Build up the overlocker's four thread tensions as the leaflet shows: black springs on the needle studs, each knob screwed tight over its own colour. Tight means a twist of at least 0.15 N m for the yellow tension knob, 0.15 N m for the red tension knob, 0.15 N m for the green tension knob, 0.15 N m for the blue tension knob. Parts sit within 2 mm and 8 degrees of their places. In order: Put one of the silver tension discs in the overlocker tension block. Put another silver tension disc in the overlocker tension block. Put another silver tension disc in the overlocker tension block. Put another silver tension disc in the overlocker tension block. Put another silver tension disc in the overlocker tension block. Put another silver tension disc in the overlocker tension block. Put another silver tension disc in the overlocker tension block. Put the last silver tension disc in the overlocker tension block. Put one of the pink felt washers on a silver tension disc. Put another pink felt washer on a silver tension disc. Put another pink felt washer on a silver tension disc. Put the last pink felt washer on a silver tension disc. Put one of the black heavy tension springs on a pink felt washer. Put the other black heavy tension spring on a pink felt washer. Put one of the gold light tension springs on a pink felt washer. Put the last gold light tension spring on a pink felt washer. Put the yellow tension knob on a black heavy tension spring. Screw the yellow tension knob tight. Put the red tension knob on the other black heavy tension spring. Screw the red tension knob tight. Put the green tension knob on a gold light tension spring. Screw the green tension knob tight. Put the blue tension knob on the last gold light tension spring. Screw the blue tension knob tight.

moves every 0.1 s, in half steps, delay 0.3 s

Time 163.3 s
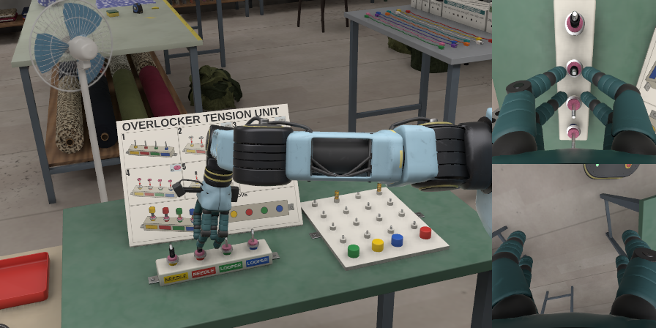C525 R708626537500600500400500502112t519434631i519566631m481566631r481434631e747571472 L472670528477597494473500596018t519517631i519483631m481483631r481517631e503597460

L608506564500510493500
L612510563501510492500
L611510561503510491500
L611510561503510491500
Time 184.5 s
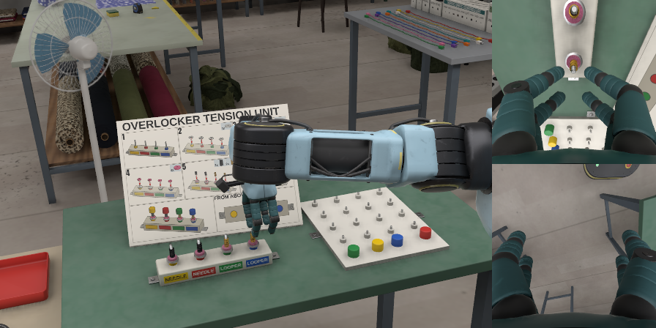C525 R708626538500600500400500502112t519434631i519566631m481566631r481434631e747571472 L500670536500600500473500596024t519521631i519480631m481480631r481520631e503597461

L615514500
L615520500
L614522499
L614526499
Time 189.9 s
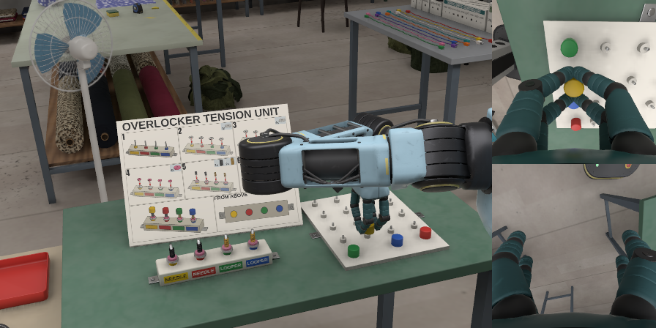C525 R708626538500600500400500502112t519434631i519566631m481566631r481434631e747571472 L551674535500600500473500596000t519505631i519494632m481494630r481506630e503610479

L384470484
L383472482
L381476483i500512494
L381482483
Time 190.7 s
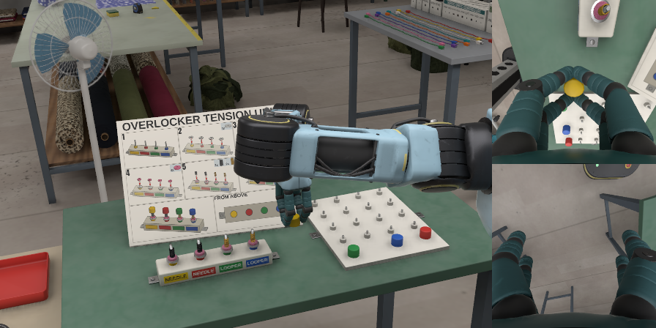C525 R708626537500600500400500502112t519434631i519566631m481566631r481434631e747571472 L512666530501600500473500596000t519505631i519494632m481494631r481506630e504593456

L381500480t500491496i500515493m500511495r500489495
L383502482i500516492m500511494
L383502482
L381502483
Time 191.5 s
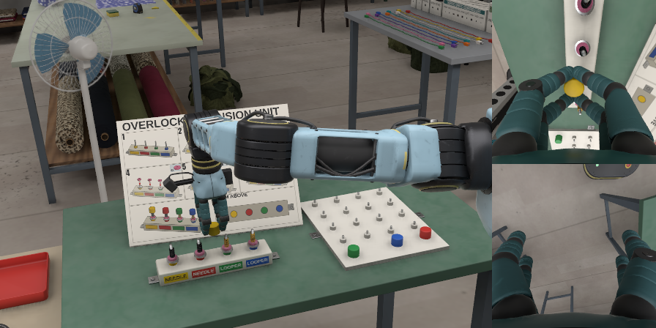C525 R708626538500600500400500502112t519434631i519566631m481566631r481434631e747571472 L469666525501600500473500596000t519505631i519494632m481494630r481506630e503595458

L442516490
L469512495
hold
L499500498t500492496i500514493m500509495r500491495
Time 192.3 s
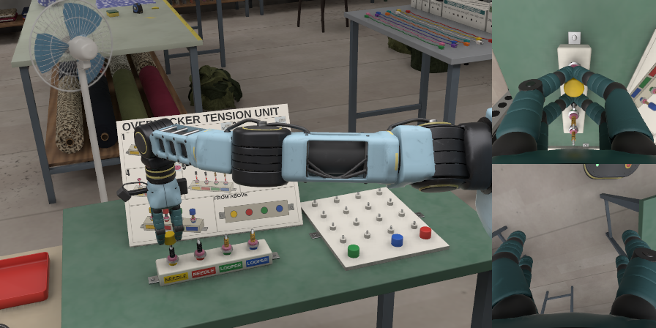C525 R708626537500600500400500502112t519434631i519566631m481566631r481434631e747571472 L451669522500600500473500596000t519505631i519494632m481494630r481506630e502601467

hold
L504496499
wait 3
L502502499
L502506499
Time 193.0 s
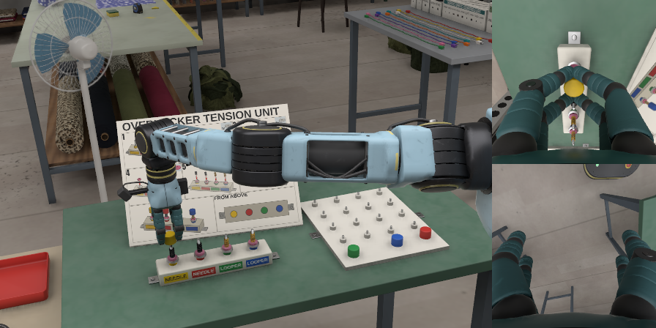C525 R708626538500600500400500502112t519434631i519566631m481566631r481434631e747571472 L451669522500600500473500596000t519505631i519494632m481494630r481506630e502601466

L502508499
L500508497
L502508496
L503508498
L503508498
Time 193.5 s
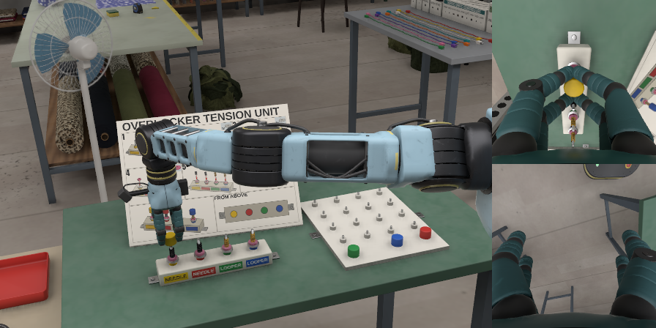C525 R708626538500600500400500502112t519434631i519566631m481566631r481434631e747571472 L451670523500600500473500596000t519505631i519494632m481494630r481506630e502601467

L502506499
hold
hold
hold
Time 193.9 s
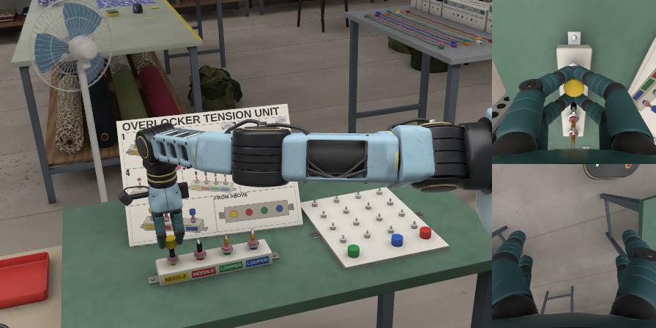C525 R708626537500600500400500502112t519434631i519566631m481566631r481434631e747571472 L451672522500600500473500596000t519505631i519494632m481494630r481506630e502601467

L502500499500542500500
L502500499500586500500
L500500497500618500500
L502498499502626499500t499494497i500512494m500509496r500491496
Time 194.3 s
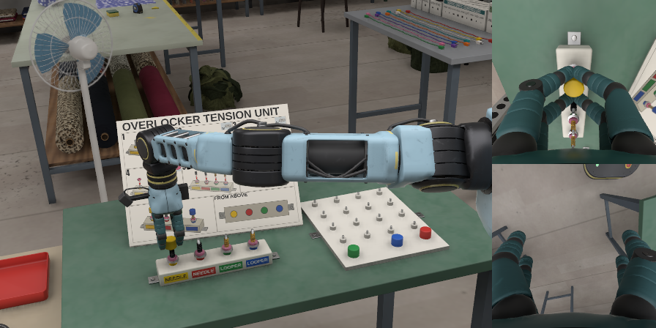C525 R708626537500600500400500502112t519434631i519566631m481566631r481434631e747571472 L451672522500600500486500599000t519504631i519495632m481494630r481506630e502601467

L502498496502628499500t499493496i500514493m500510495r500490495
L502498499500628500500t499492496i500515492m500511495r500488494
L500498497500628500500t500491496
L502498499500628500500e499508498
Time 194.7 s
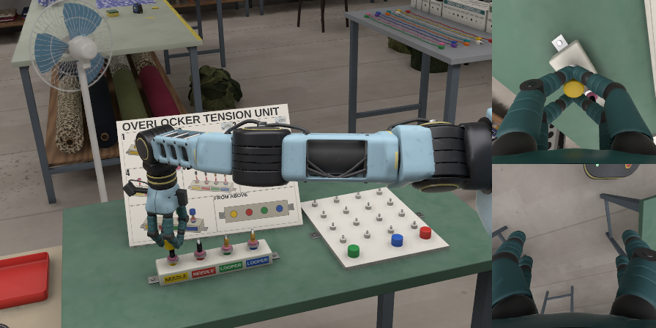C525 R708626538500600500400500502112t519434631i519566631m481566631r481434631e747571472 L451673522500600500559500581000t519504631i519494632m481494630r481506630e502601467

L500498497502630499500
L502498499502630499500
L500500497500630500500
L502500499501624502500
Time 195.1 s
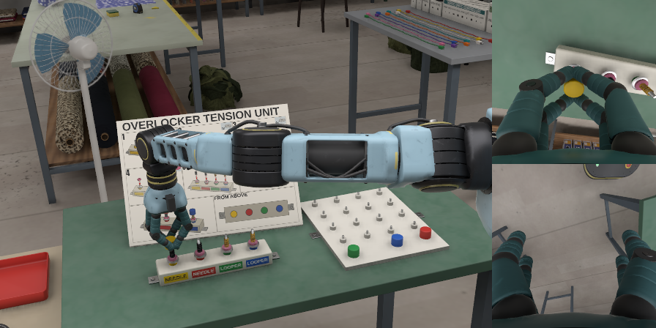C525 R708626538500600500400500502112t519434631i519566631m481566631r481434631e747571472 L451673522500600500599500515000t519504631i519494632m481494630r481506630e502602467

L502498499501604502500
L502498499500578500500
L502498499500546500500
hold
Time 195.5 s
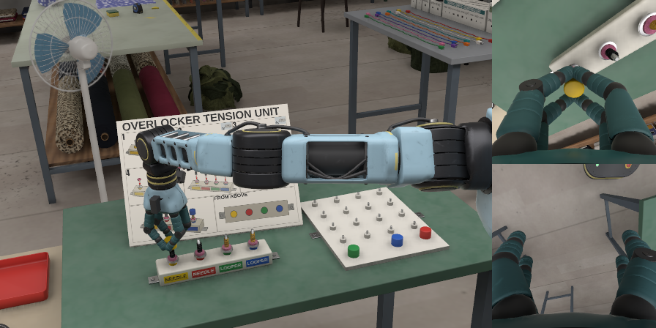C525 R708626537500600500400500502112t519434631i519566631m481566631r481434631e747571472 L451673522500600500585500447000t519504631i519494632m481494630r481506630e502602467

hold
hold
hold
L502498499500458500500t500492496i500514492m500509495r500490495
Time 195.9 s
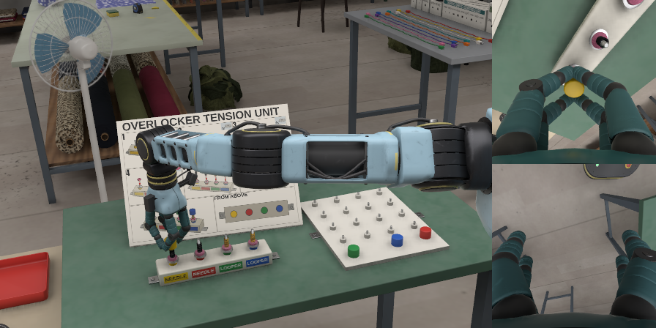C525 R708626538500600500400500502112t519434631i519566631m481566631r481434631e747571472 L451673522500600500577500436000t519504631i519494632m481494630r481506630e502602467

L502498499500414500500t500499498i500505496m500502498r500497498
L502498499500378500500t500507499i500495498m500494500r500506500
L502498496500364500500t499511501i500489501m500492501r500509501
L502498496500358500500t499509501i500490501
L503498498500358500500t500505501r500507501
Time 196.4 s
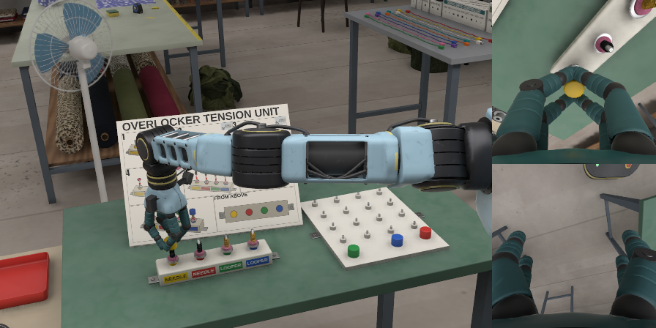C525 R708626538500600500400500502112t519434631i519566631m481566631r481434631e747571472 L451673523500600500596500472000t519506630i519495630m481492630r481507630e502602467

L502498499500358500500r500503500
L502498499500358500500r500501500e499506498
L500498497500356500500
L502498499500356500500
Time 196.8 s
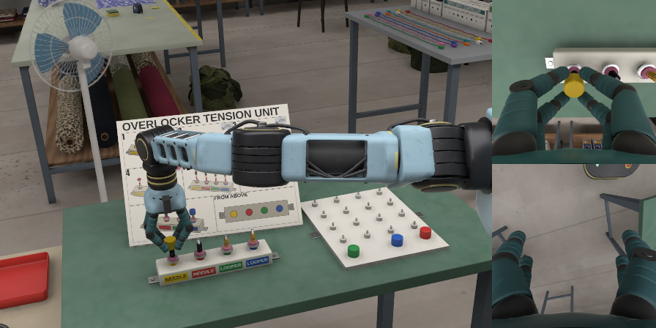C525 R708626537500600500400500502112t519434631i519566631m481566631r481434631e747571472 L451673522500600500589500546012t518514631i519486631m481486631r481515631e502601467

L500498497498356501500
L502498499498358501500
L503498498500358500500
L503498498500358500500
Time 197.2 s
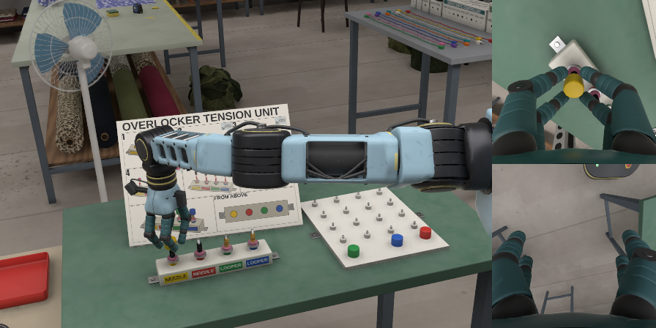C525 R708626537500600500400500502112t519434631i519566631m481566631r481434631e747571472 L451673523501600500510500599013t519515631i519485631m481486631r481515631e502602467

L500498497500356500500
L502498499500356500500
L502498499500356500500
L502496499500358500500
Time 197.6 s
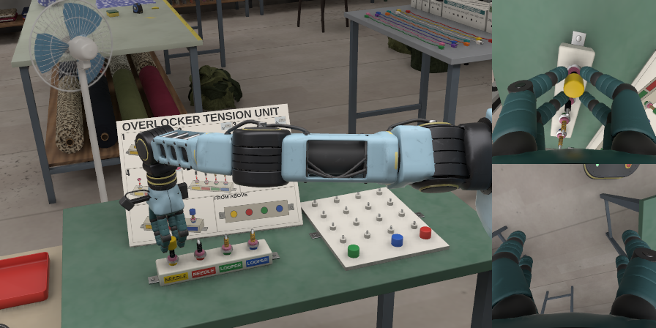C525 R708626538500600500400500502112t519434631i519566631m481566631r481434631e747571472 L451673522500600500439500579013t519515631i519485631m481486631r481515631e502601467

L503498498500358500500
L503498498500358500500e497506500
L503498498499356498500
L502498499499356498500
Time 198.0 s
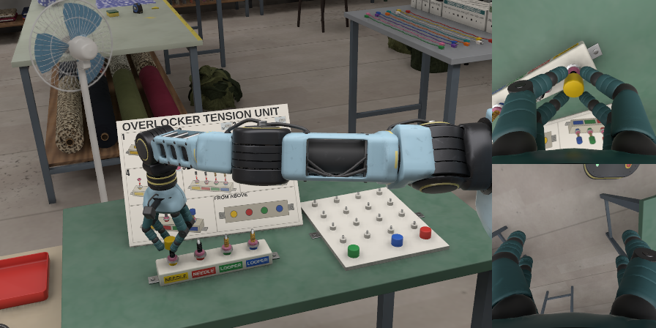C525 R708626538500600500400500502112t519434631i519566631m481566631r481434631e747571472 L451673522500600500400500492013t519515631i519485631m481486631r481515631e502601467

L500498497500356500500
L500498497500358500500
L502498499500358500500
L502498499500362500500t500495500i500505500m500505500r500495500
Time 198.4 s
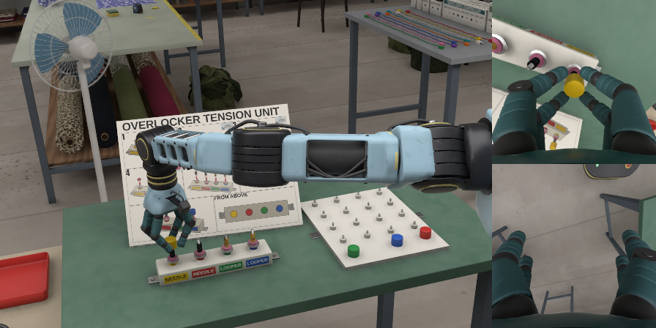C525 R708626537500600500400500502112t519434631i519566631m481566631r481434631e747571472 L451673522500600500434500425013t519515631i519485631m481486631r481515631e502602467

L503498498500386500500
L502498499500418500500t500495500i500505500m500505500r500495500
L500498497500454500500t500495500i500505500m500505500r500495500
Lt500495500i500505500m500505500r500495500
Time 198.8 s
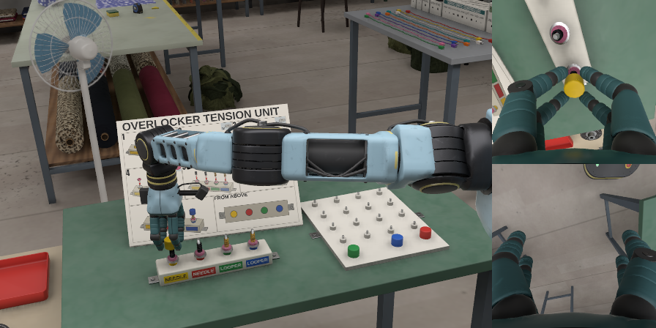C525 R708626538500600500400500502112t519434631i519566631m481566631r481434631e747571472 L451673523500600500521500402007t519511631i519488631m481489631r481512631e502601468

Lt500495500i500505500m500505500r500495500
Lt500498499i500503499m500503499r500497499
Lt500494497i500508496m500508496r500492496
L503498498500506500500i500508497m500508497r500493497
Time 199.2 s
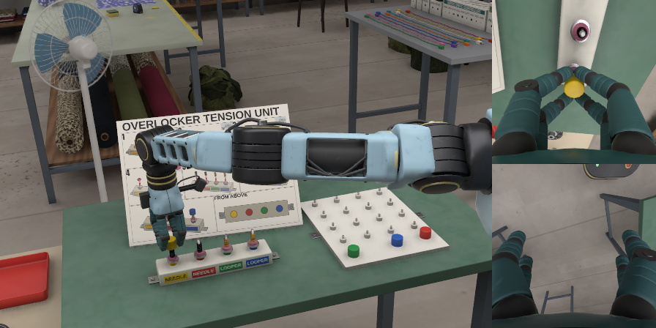C525 R708626538500600500400500502112t519434631i519566631m481566631r481434631e747571472 L451673522500600500541500409000t519507632i519492631m481493631r481508631e502601468

L503498498500542500500
L502498499500584500500t500495498
L502498499501618502500m500507497r500493497
L502498499503634500500t500494498i500509496m500508496r500491496
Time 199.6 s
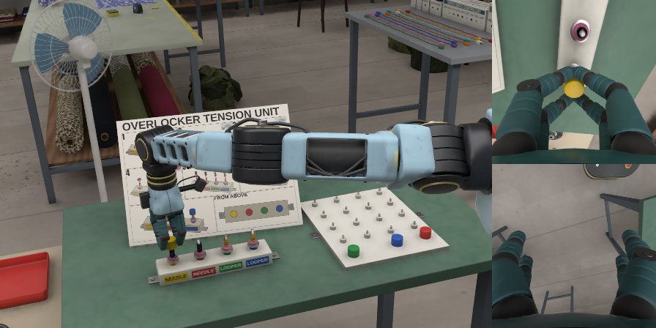C525 R708626538500600500400500502112t519434631i519566631m481566631r481434631e747571472 L451673522500600500534500406000t519505631i519493631m481494631r481507631e502601468

L502498496500640500500t500493497i500510495m500510495r500490495
L502498496500642500500t500492497i500512495m500511495r500488495e497506500
L502498499500644500500t500492496i500513494m500512494r500487494
L502498499500644500500t500491496i500514493m500513493r500486493
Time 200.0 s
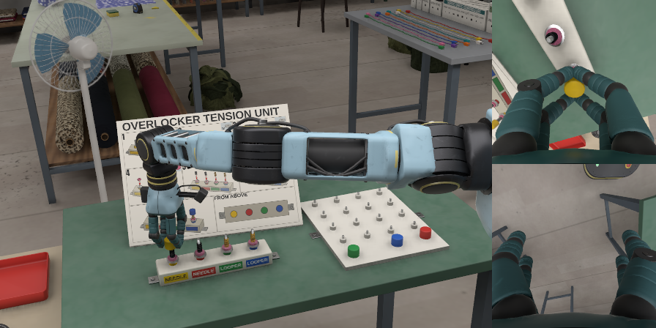C525 R708626537500600500400500502112t519434631i519566631m481566631r481434631e747571472 L451673522500600500450500414000t519505631i519493631m481495631r481507631e502601468

L502498499500644500500
L502498499501642502500
L502498499501642502500
L503498498501642502500
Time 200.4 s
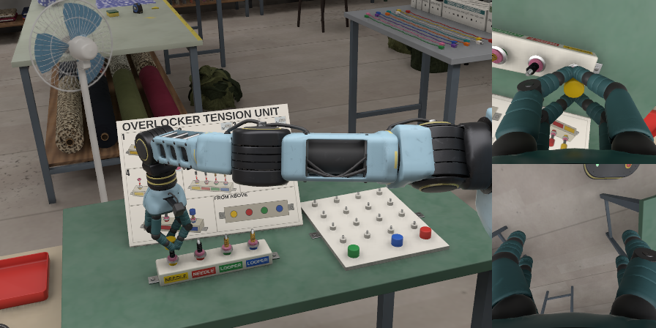C525 R708626537500600500400500502112t519434631i519566631m481566631r481434631e747571472 L451673522501600500401501484000t519504631i519493631m481495631r481507631e502601468

L502498499500644500500
L502498499500644500500
L502498499500644500500
L502498499501642502500e498506497
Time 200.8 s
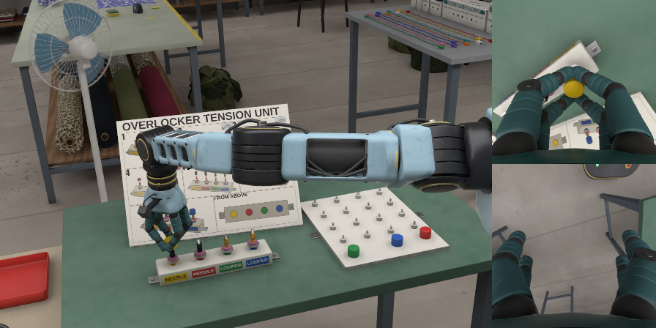C525 R708626537500600500400500502112t519434631i519566631m481566631r481434631e747571472 L451673522500600500424500565000t519504631i519493631m481495631r481507631e502601467

L500498497503642500500
L500498497502642499500
L500498497500644500500
L502498499500644500500
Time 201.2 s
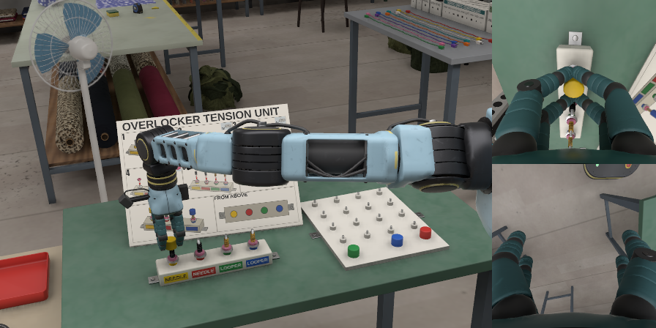C525 R708626537500600500400500502112t519434631i519566631m481566631r481434631e747571472 L451673523500600500491500600000t519504631i519493631m481495631r481507631e502602467

L502498499501642502500
L502498499501642502500
L500498497500642500500
L502498499500644500500
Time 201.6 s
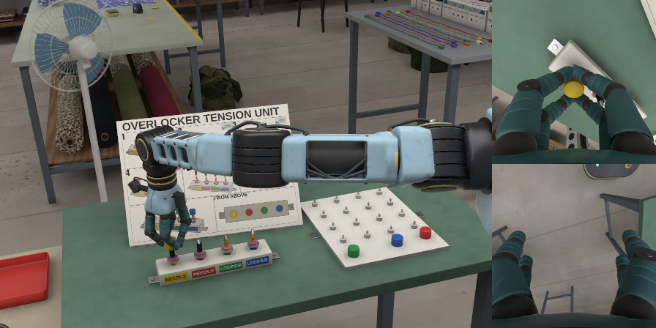C525 R708626537500600500400500502112t519434631i519566631m481566631r481434631e747571472 L451673522500600500578500563000t519504631i519493631m481495631r481507631e502602467

L502498499500644500500
L502498499502638499500
L502498499502614499500
L502498499500582500500
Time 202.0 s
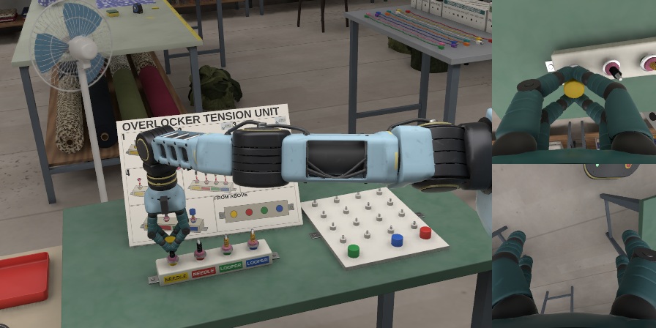C525 R708626538500600500400500502112t519434631i519566631m481566631r481434631e747571472 L451673522500600500598500480000t519504631i519493631m481495631r481507631e502602467

L502498499500546500500
L502498499500520500500
Lt499494498i500510496m500509496r500490496
hold
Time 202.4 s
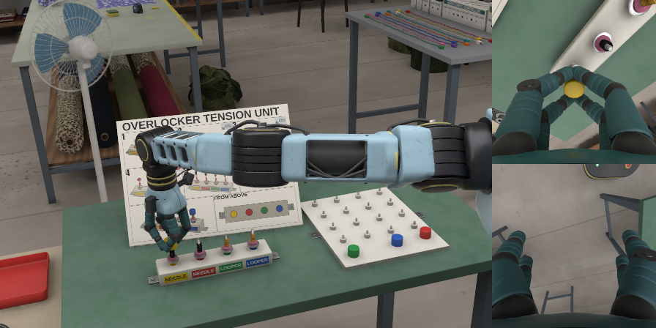C525 R708626538500600500400500502112t519434631i519566631m481566631r481434631e747571472 L451673522500600500578500438000t519504631i519493631m481495631r481507631e502602467

Lt500494497i500510495
L502498499500494500500t500494497i500510495m500509496
L502498499500458500500t500498498i500506497m500504497r500494497
L502498499500416500500t500505499i500498499m500496499r500502499e499506496
L503498498500382500500t500509500i500493500m500491500r500507500
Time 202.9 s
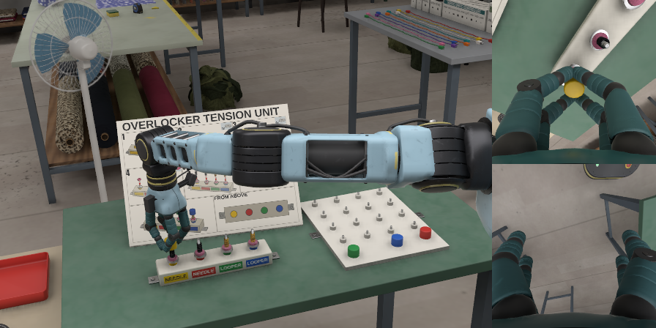C525 R708626537500600500400500502112t519434631i519566631m481566631r481434631e747571472 L451673522500600500578500437000t519504631i519493631m481495631r481507631e502602468

L503498498500366500500t500508500m500492500r500508500
L502498496500358500500i500494500
L500498497500356500500i500497500r500504500
L500498497498356501500r500501500
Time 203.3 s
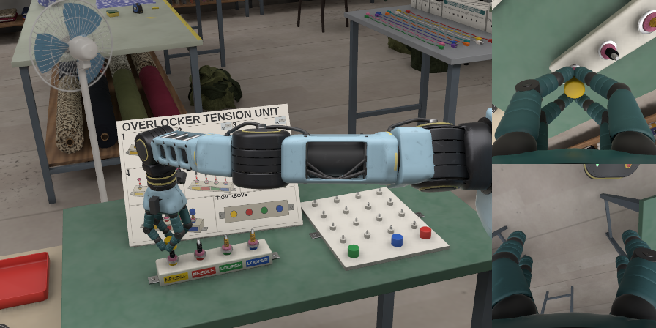C525 R708626538500600500400500502112t519434631i519566631m481566631r481434631e747571472 L451673523501600500599499483005t519511631i519490631m481490631r481510631e502602467

L500498497498358501500
L503498498500358500500
L503498498500358500500
L503498498500356500500
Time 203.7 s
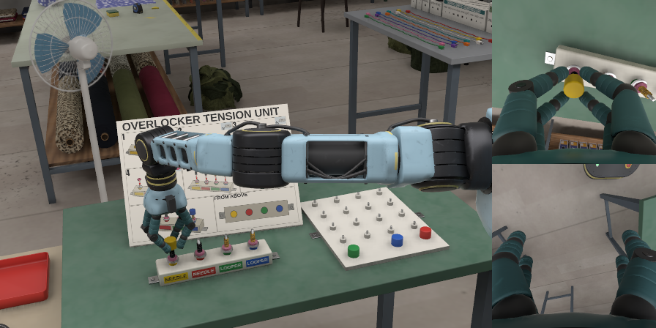C525 R708626537500600500400500502112t519434631i519566631m481566631r481434631e747571472 L451673523500600500568500573012t519514631i519486631m481486631r481515631e502602468

L502498499500356500500
L502498499500358500500
L502498499500358500500e499504498
L502498499498358501500
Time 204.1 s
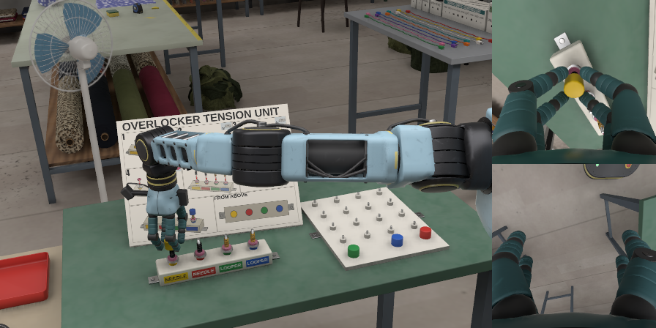C525 R708626537500600500400500502112t519434631i519566631m481566631r481434631e747571472 L451673522501600500498500600012t519514631i519486631m481486631r481514631e502601467

L502498499500356500500
L502498496500358500500
L502498496500358500500
L503498498499358498500
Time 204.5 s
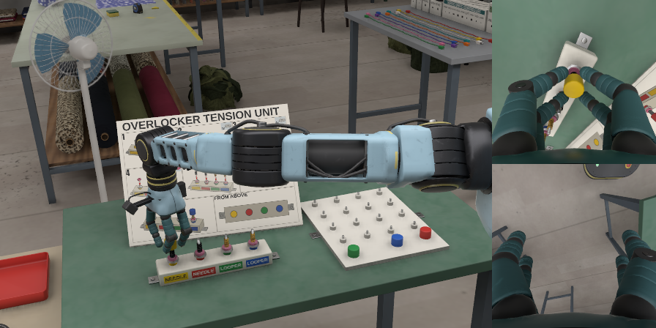C525 R708626537500600500400500502112t519434631i519566631m481566631r481434631e747571472 L451673523500600500416500554012t519514631i519486631m481486631r481514631e502602467

L502498499499356498500
L502498499500356500500
L502498499500356500500
L502498499500358500500
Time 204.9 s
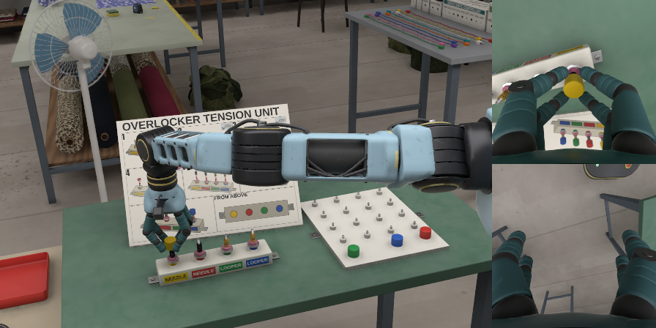C525 R708626537500600500400500502112t519434631i519566631m481566631r481434631e747571472 L451673522500600500405500470012t519514631i519486631m481486631r481514631e502601467

L502498496500358500500e499504498
L500498497500358500500
L502498499500362500500t500496500i500505500m500505500r500495500
L502498499500386500500
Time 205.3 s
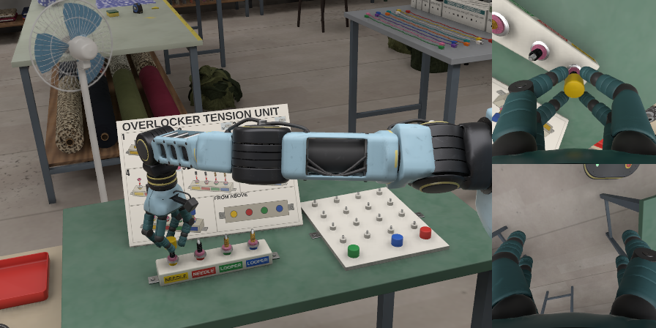C525 R708626537500600500400500502112t519434631i519566631m481566631r481434631e747571472 L451673523500600500452500412012t519514631i519486631m481486631r481514631e502601468

L502498499500418500500t500495500i500505500
L503498498500454500500t500495500i500505500m500505500r500495500
Lt500495500i500505500m500505500r500495500
Lt500495500i500505500m500505500r500495500
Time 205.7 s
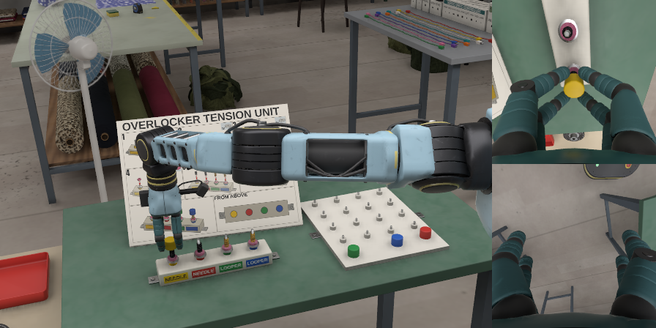C525 R708626538500600500400500502112t519434631i519566631m481566631r481434631e747571472 L451673523500600500533500406004t519510631i519490631m481490631r481510631e502601468

Lt500498499i500503499m500503499r500497499
Lt500495497i500509496m500509496r500492496
L502498499500506500500t500496498i500507497m500506497r500494497
L502498499500542500500
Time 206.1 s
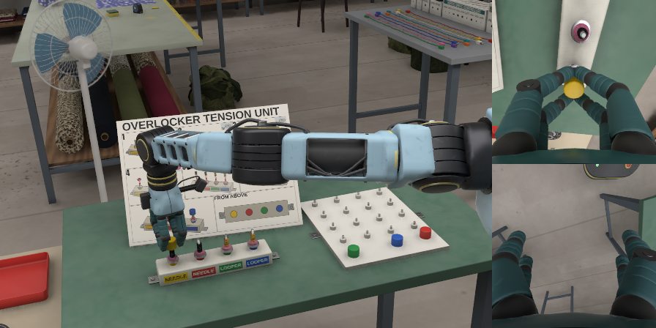C525 R708626537500600500400500502112t519434631i519566631m481566631r481434631e747571472 L451673522500600500541500409000t519506631i519493632m481493632r481507631e502601468

L502496499503584500500t500494498i500510496m500510496r500490496
L502498499503618500500i500509496m500508497r500492497
L500498497500634500500i500510496m500509496r500490496
L502498496500640500500t500493497i500512495m500510495r500489495
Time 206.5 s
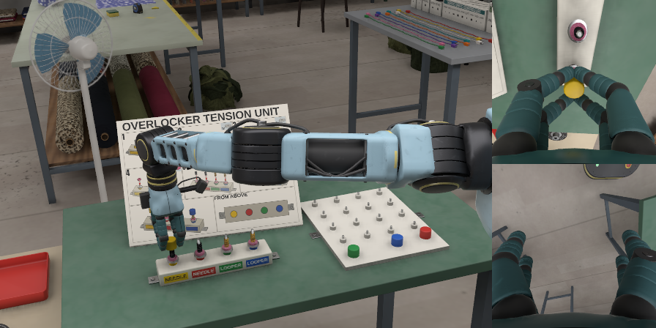C525 R708626538500600500400500502112t519434631i519566631m481566631r481434631e747571472 L451673522500600500520500402000t519506631i519494631m481494631r481506631e502601468

L502498499500644500500t500492497i500513494m500512494r500487494
L502498499501644502500t500492496i500514493m500513494r500486493
L502498499501644502500e499504498
L503498498500642500500
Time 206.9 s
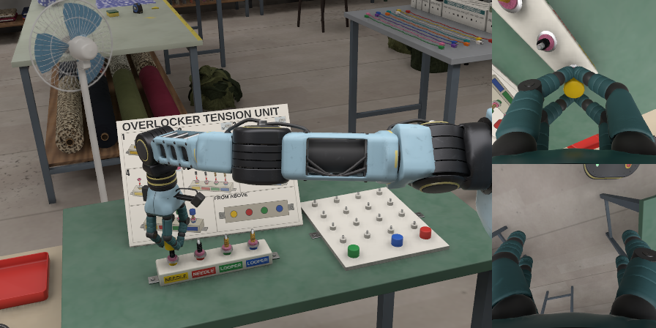C525 R708626538500600500400500502112t519434631i519566631m481566631r481434631e747571472 L451673523501600500432500427000t519505631i519494631m481495631r481506631e502601468

L502498499500642500500
L502498499500644500500
L500498497501644502500
L500498497501644502500
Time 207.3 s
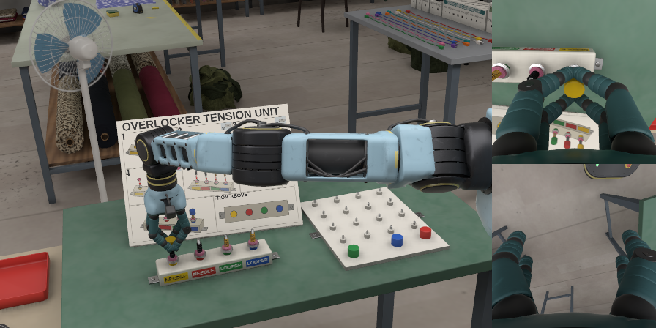C525 R708626538500600500400500502112t519434631i519566631m481566631r481434631e747571472 L451673523501600500400501505000t519505630i519494631m481495631r481506631e502602468

L502498499501642502500
L502498499500642500500
L502498499500644500500
L502498499500644500500e499508496
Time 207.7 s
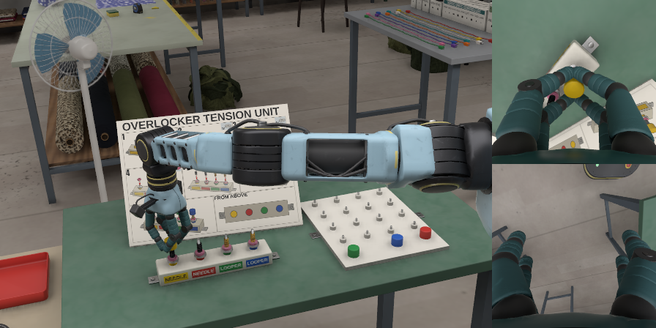C525 R708626538500600500400500502112t519434631i519566631m481566631r481434631e747571472 L451673522500600500432500573000t519505630i519494631m481495631r481506631e502601468

L502498499503644500500
L502498499502642499500
L500498497500642500500
L502498499500644500500
